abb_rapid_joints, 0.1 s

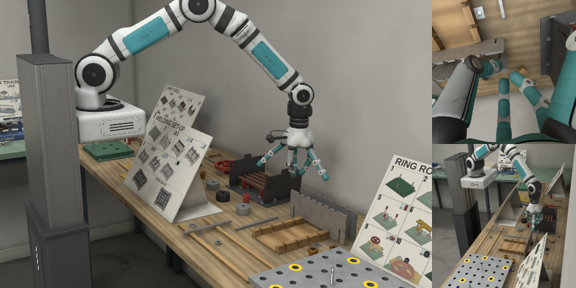R joints 29 50 85 0 45 -54, 596 -292 154, 0 1 -100, 91 42 0, 17, tips 0 -16 146, 113 -37 129, 10 13 147, -10 14 147, -113 -37 129. Torso joints 865. Base. Camera -383 -1405 654, 50 82 -27, 85 -52 1
MoveAbsJ [28.7,50.4,84.8,0.5,44.9,-53.8], vmax, fine, tool0;
g_MoveTo 17.0;
Set_thumb [0.0,-16.4,146.5];
Set_index [112.9,-36.8,128.9];
Set_middle [9.8,13.1,146.5];
Set_ring [-9.8,13.5,146.5];
Set_little [-113.2,-36.8,128.8];
Set_torso [864.8];
Set_base [0.0,0.0,0.0];

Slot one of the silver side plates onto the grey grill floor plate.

MoveAbsJ [32.2,52.9,80.4,-0.1,46.7,-47.9], vmax, fine, tool0;
g_MoveTo 16.7;
Set_thumb [0.0,-16.0,146.4];
Set_index [112.3,-36.8,128.6];
Set_middle [9.7,13.0,146.5];
Set_ring [-9.8,13.2,146.5];
Set_little [-113.0,-36.5,128.9];
Set_base [0.0,0.2,0.0];
